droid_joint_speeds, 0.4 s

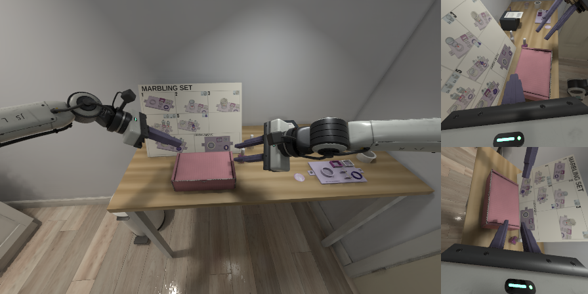R joints 109 55 -120 122 -118 27 -7, 513 -93 133, 52 56 -65, 83 -15 54, 35. L joints 98 49 -106 88 -50 44 -50, 574 120 137, 25 -69 -68, -94 -34 0, 0. Torso joints 263. Base. Head -4 42. Camera 153 -6 489, 74 -5 -67, -7 -100 0

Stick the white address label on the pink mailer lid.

[0.12, 0.27, -0.14, -0.01, -0.53, 0.47, -0.01, 0.75, 0.34, 0.06, -0.39, 0.42, -0.49, -0.42, 0.91, 1.00, -0.005, 0.000, 0.000, 0.000, 0.00, 0.00]
